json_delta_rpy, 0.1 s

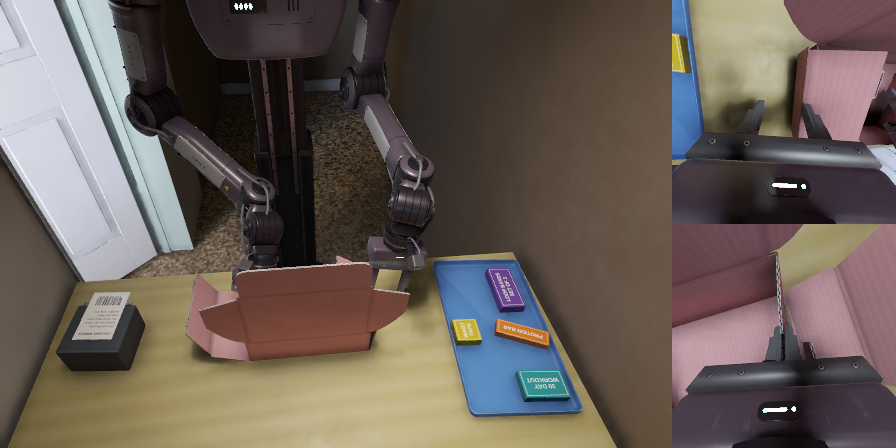R 416 -73 28, 56 -13 -82, -22 -97 1, 3. L 406 198 94, 17 -17 -97, -4 -99 17, 55. Base. Camera 954 27 824, -72 9 -69, 11 99 1

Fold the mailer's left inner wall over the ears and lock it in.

{"right": {"grip": 0.06}, "left": {"position": {"x": -0.5, "y": -13.3, "z": 0.3}, "rotation": {"roll": -0.5, "pitch": -0.6, "yaw": 0.0}}}
